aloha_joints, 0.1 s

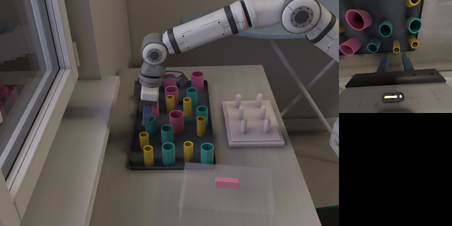R joints 7 46 65 0 60 -1, 765 -92 128, 17 -2 -99, 12 99 0, 36. Torso joints 372. Camera 796 889 821, -8 -82 -57, -99 13 -4
[0.131, 0.801, 1.130, 0.001, 1.039, -0.010, 0.33, 0.372]

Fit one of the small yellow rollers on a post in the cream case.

[0.120, 0.832, 1.098, -0.002, 1.030, 0.002, 0.33, 0.372]
